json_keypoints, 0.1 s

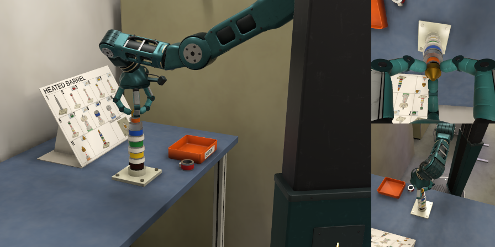R 393 424 209, 0 0 -100, -57 82 0, 27, tips 0 -21 137, 19 11 136, -19 11 136. Base. Camera -1011 436 652, 94 -11 -32, -12 -99 0
{"arm": {"points": [393.0, 423.7, 329.2, 406.6, 404.9, 209.1, 379.8, 443.2, 209.2], "thumb": [0.0, -21.5, 136.5], "index": [19.0, 11.0, 136.2], "middle": [-18.7, 10.8, 136.2]}, "base": [0.0, 0.0, 0.000]}

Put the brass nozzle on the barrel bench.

{"arm": {"points": [392.9, 423.7, 329.1, 405.5, 409.0, 209.1, 380.6, 439.2, 209.2], "thumb": [0.0, -17.5, 136.5], "index": [15.0, 9.0, 136.2], "middle": [-14.7, 8.8, 136.3]}}
